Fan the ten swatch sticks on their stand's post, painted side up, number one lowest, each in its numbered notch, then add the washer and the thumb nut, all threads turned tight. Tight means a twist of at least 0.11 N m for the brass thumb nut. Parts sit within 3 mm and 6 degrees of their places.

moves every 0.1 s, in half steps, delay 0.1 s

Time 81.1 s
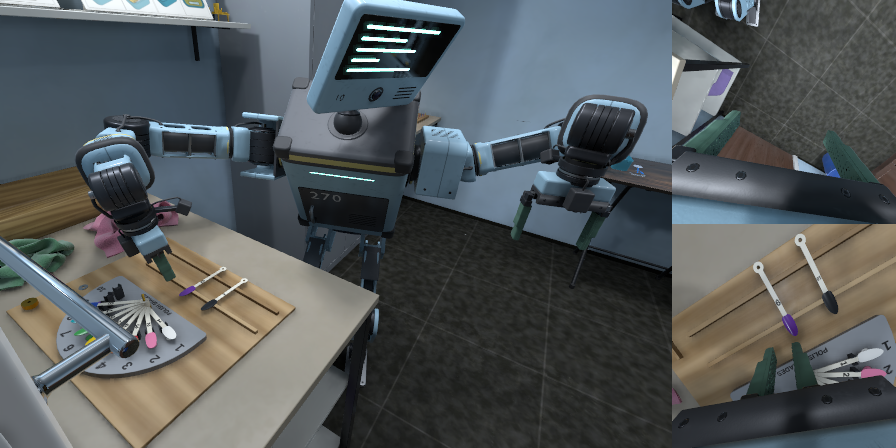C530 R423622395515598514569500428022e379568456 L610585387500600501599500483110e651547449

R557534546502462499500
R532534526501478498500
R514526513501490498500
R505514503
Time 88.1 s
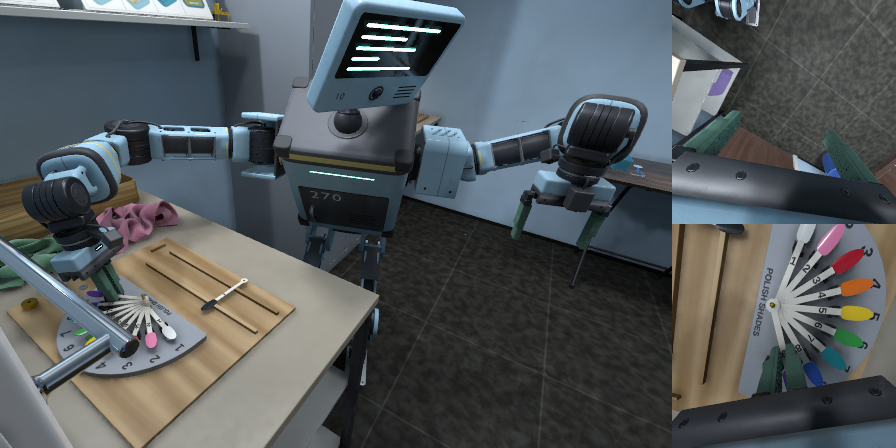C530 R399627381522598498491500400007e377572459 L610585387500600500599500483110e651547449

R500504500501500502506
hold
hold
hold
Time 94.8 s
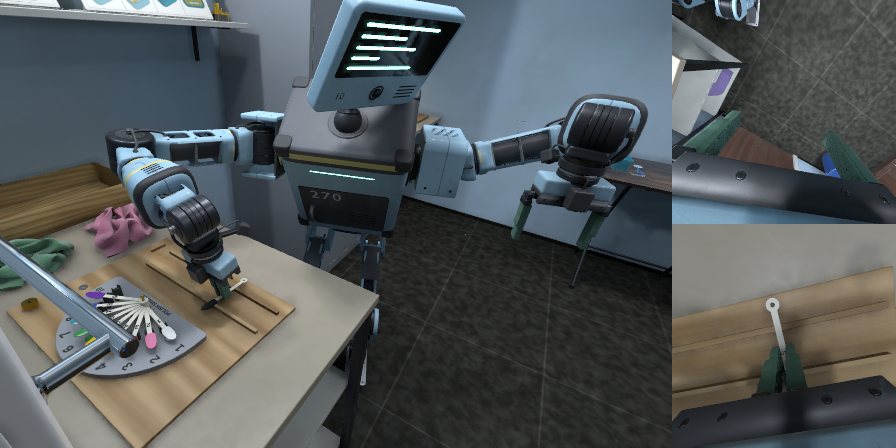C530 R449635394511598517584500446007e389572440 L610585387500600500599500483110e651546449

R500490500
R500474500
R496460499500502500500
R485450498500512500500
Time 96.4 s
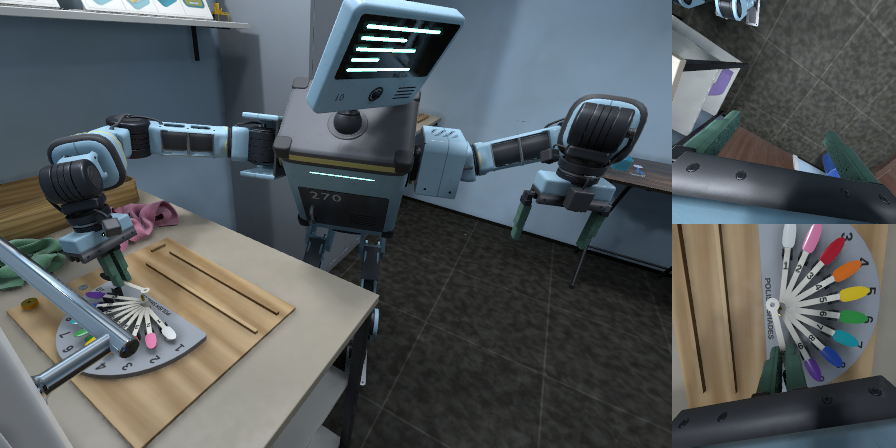C530 R401622385520598493462501407007e375570465 L610585387500600500599500483110e651547449

hold
R500500500
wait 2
R499502498
R499504496
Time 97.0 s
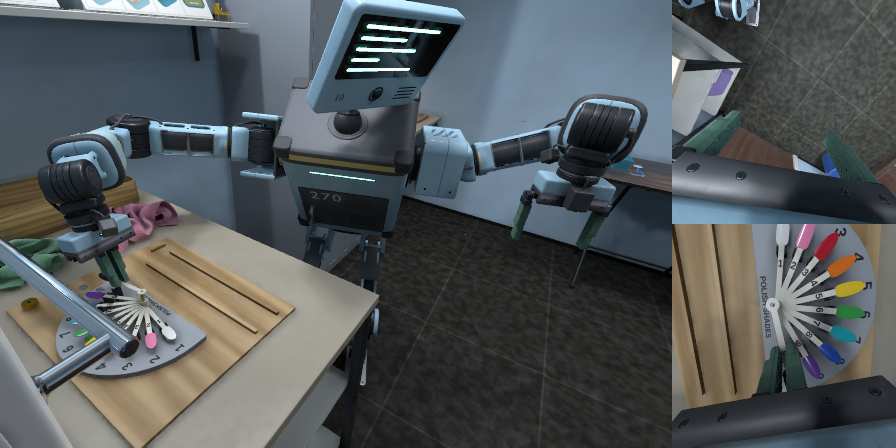C530 R400622385519598492461500408007e375570466 L610585387500600500599500483110e651547449

R499506498
R498506499
R498506501
R500508500
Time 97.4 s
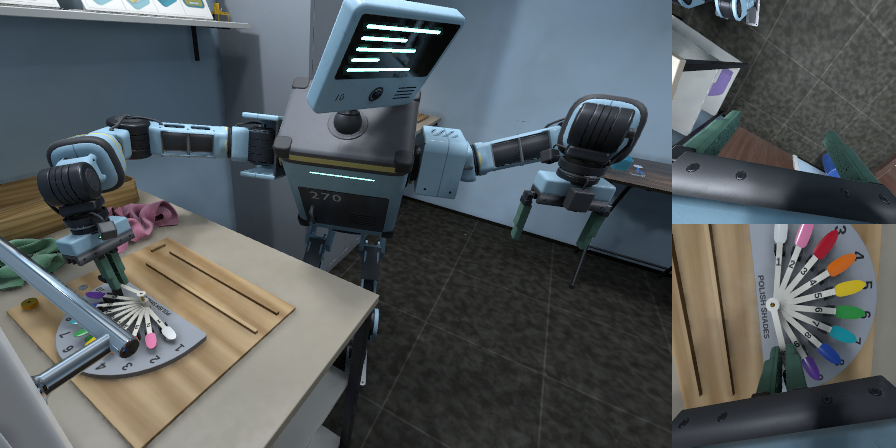C530 R400623384519598492461500408007e375571465 L610585387500600500599500483110e651547449

R500510500e504496501
R500512500
R500512500
R500514500
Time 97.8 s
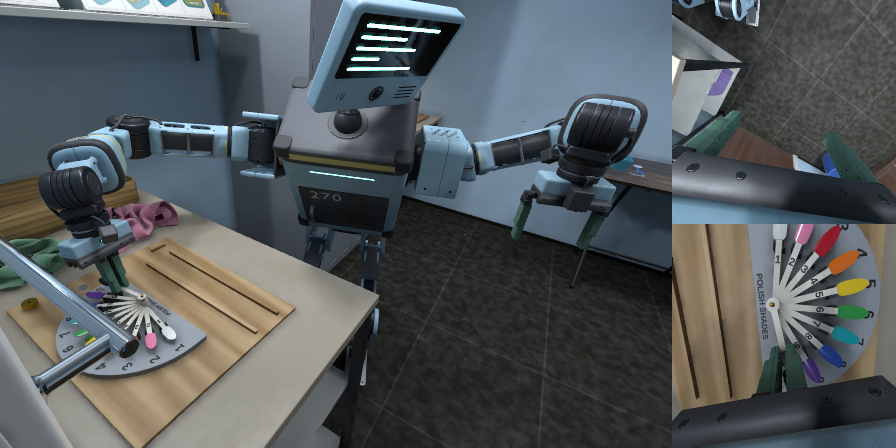C530 R400626384519598492461500408007e375570465 L610585387500600500599500483110e651547449

R500508500
hold
hold
R500502500500500500510
R500502500500500500506
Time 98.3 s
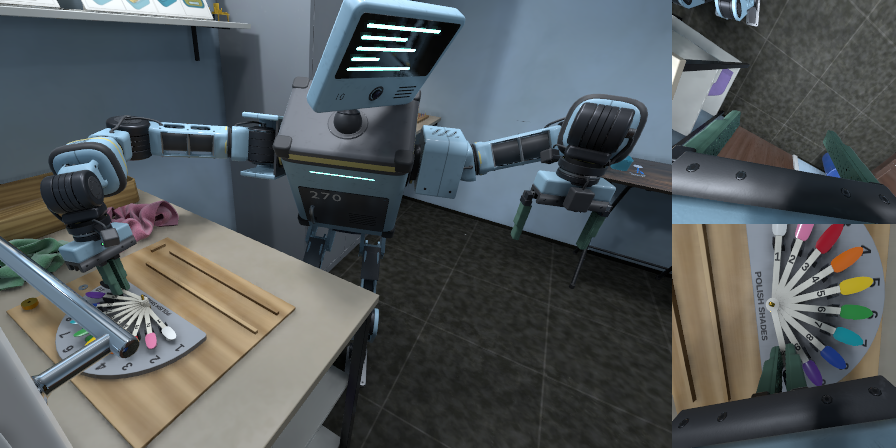C530 R400627384519598492461500408007e375571465 L610585387500600500599500483110e651547449

hold
hold
R499498498
R499492498
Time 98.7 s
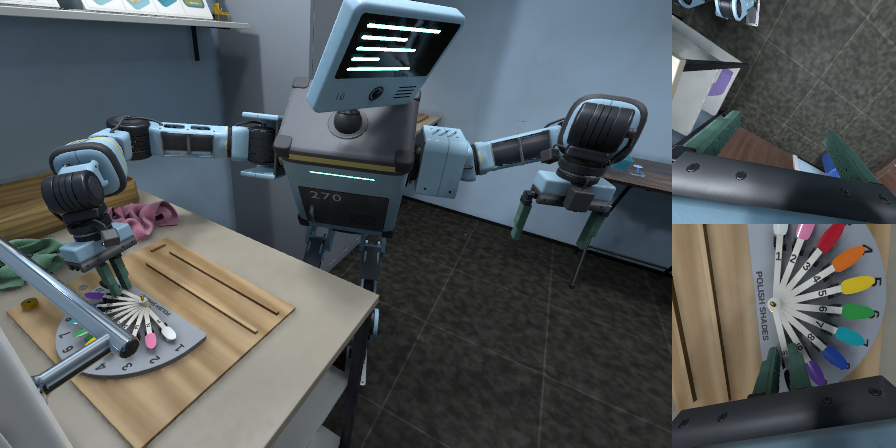C530 R400627385519598492461500408012e375571465 L610585387500600500599500483110e651547449

R499482498
R500472500
R494468502501494502500
R483476507503480503500
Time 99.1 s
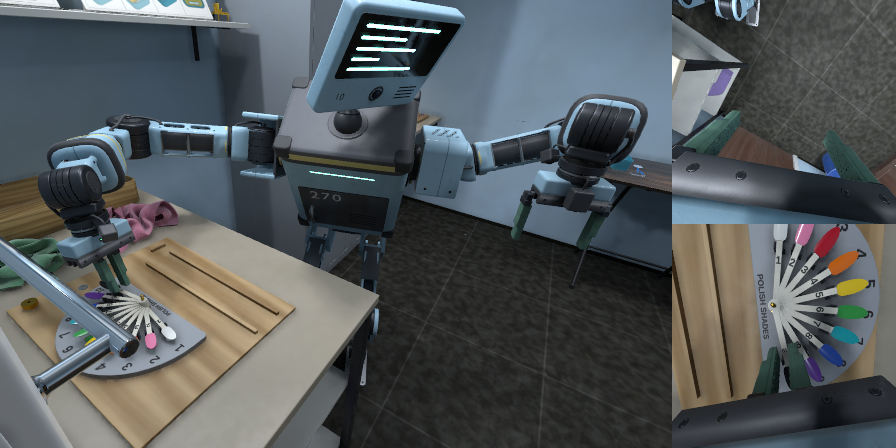C530 R400624384519598492461500408013e375570465 L610585387500600500599500483110e651547449

R461486515502458508520
R436496524501430512500
R418502534501412516500e497498511
R412508535499404517500e493498521
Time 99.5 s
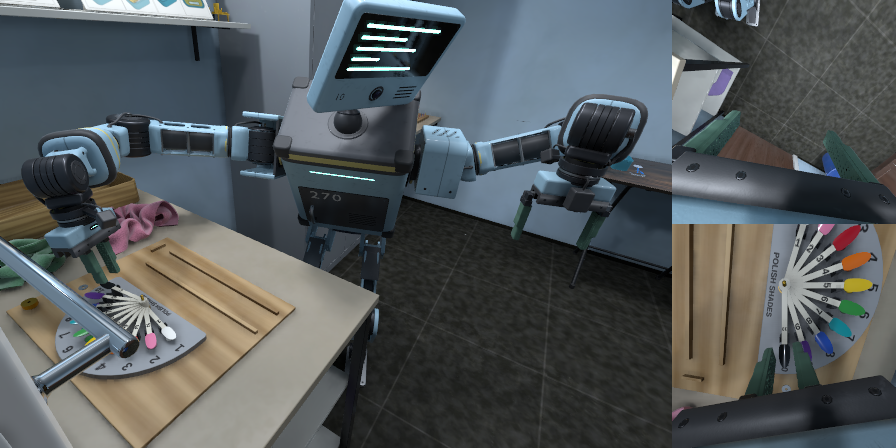C530 R392620387515599498491500400031e375570466 L610585387500600500599500483110e651547449

R416516534496406516500e491504527
R427532529496418514500
R446544522494440510500
R470548513495466505500
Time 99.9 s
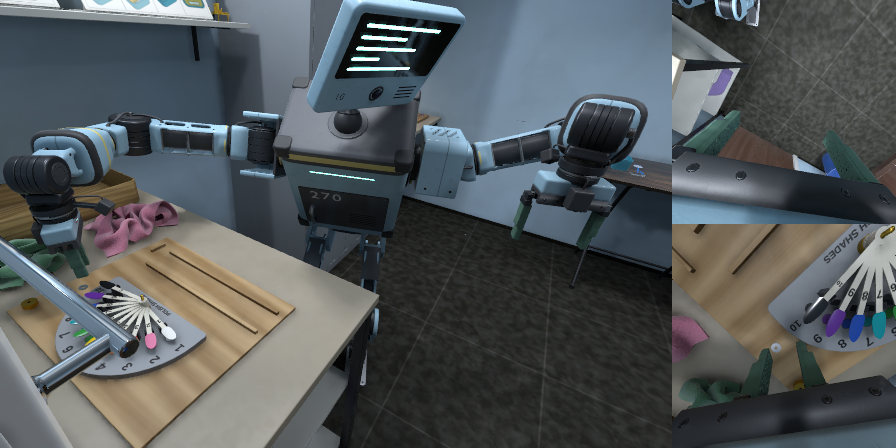C530 R374624395503600502555500416033e373571471 L610585387500600500599500483110e651547449

R487542506499486502500
R496528501501496502500
R499512498
R502504499
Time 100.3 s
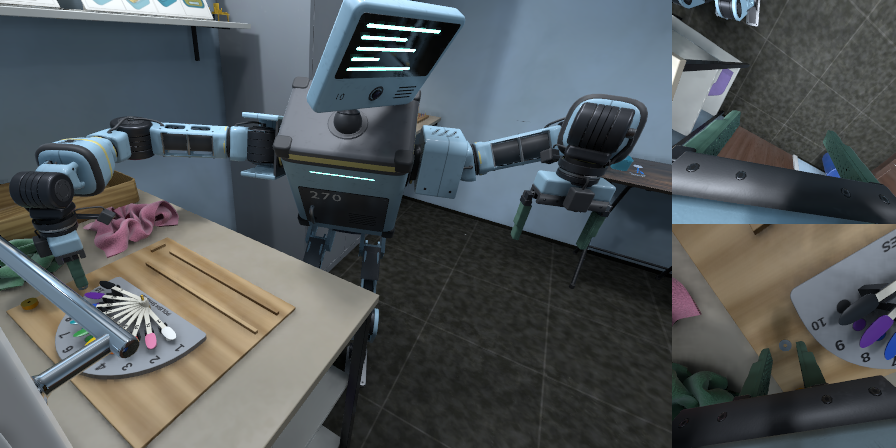C530 R369632396500600501568500426033e372574474 L610585387500600500599500483110e651547449

hold
hold
R499504498
R499508498
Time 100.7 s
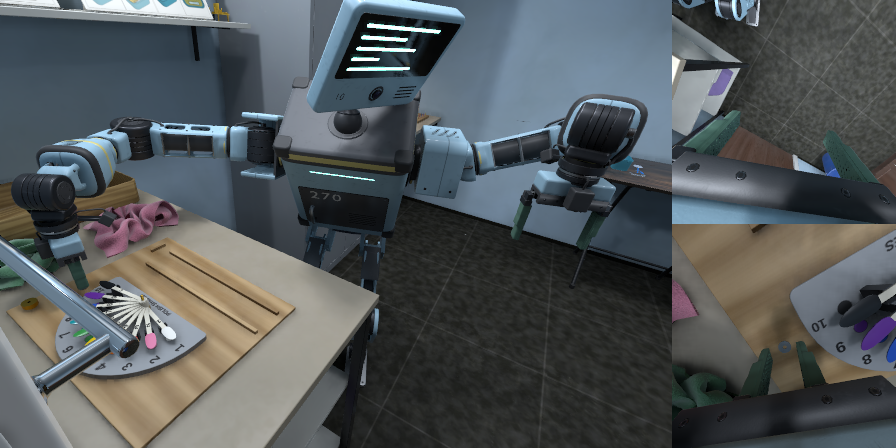C530 R370633396500600501568500426033e372574473 L610585387500600500599500483110e651547449

R499514498
R499520498
R500518500
R500512500
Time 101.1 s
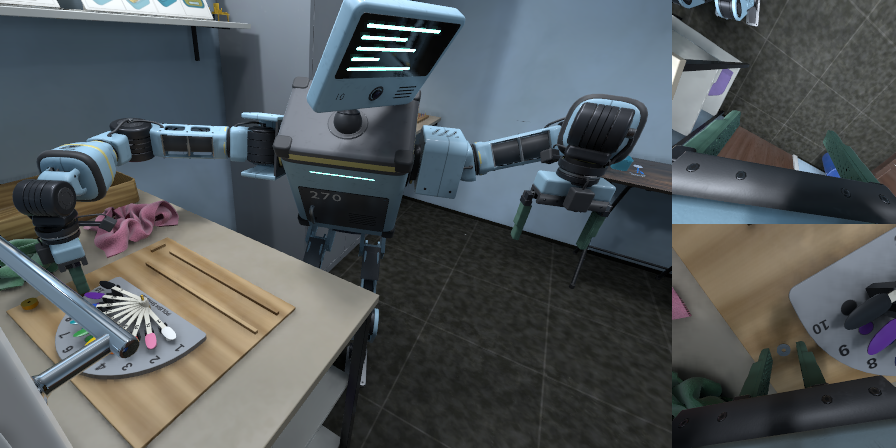C530 R370637396500600501568500426033e372575473 L610585387500600500599500483110e651547449

hold
hold
R500506500500500500467
hold
